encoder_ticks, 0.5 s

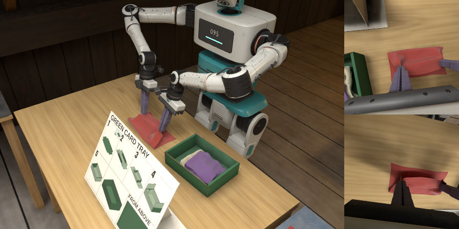R joints 91 47 -113 121 -113 62 -96, 418 -162 54, 21 11 -97, 6 99 12, 2. L joints 90 17 -111 108 -114 64 97, 427 -2 56, 26 -13 -96, -7 -99 12, 3. Torso joints 391. Base. Camera 1053 871 920, -50 -64 -59, -79 62 0
3080,2586,761,3420,763,2750,959,2,3072,2241,784,3281,746,2776,3146,3,391,0,0,2048

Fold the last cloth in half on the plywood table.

3036,2582,707,3478,590,2739,1091,3,3029,2228,738,3335,602,2791,3272,3,390,0,0,2048
